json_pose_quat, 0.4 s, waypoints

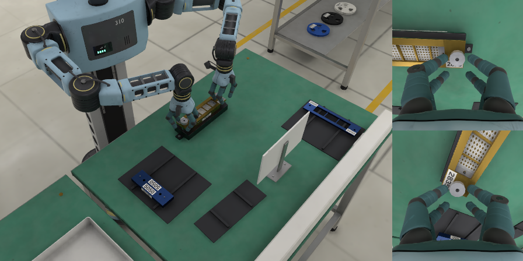R 421 104 73, 0 0 -100, 77 64 0, 33, tips 19 -24 131, 19 25 131, -19 25 131, -19 -24 131. L 382 313 73, 0 0 -100, -26 97 0, 33, tips 19 25 131, 19 -24 131, -19 -24 131, -19 24 131. Base. Camera 1260 -401 1108, -56 38 -74, 56 83 0
{"right": {"position": [0.421, 0.104, 0.073], "rotation": [0.001, -0.424, -0.906, 0.002], "gripper": 0.033, "thumb": [0.019, -0.024, 0.131], "index": [0.019, 0.025, 0.131], "middle": [-0.019, 0.025, 0.131], "ring": [-0.019, -0.024, 0.131]}, "left": {"position": [0.382, 0.313, 0.073], "rotation": [0.002, -0.129, 0.992, -0.001], "gripper": 0.033, "thumb": [0.019, 0.025, 0.131], "index": [0.019, -0.024, 0.131], "middle": [-0.019, -0.024, 0.131], "ring": [-0.019, 0.024, 0.131]}, "base": [0.000, 0.000, 0.000]}

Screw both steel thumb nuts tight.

{"right": {"position": [0.425, 0.107, 0.072], "rotation": [0.001, -0.276, -0.961, 0.003], "gripper": 0.019, "thumb": [0.019, -0.018, 0.130], "index": [0.019, 0.016, 0.130], "middle": [-0.019, 0.018, 0.130], "ring": [-0.019, -0.017, 0.130]}, "left": {"position": [0.380, 0.318, 0.072], "rotation": [0.001, -0.279, 0.960, 0.000], "gripper": 0.019, "thumb": [0.019, 0.016, 0.131], "index": [0.019, -0.018, 0.131], "middle": [-0.019, -0.017, 0.131], "ring": [-0.019, 0.015, 0.131]}}
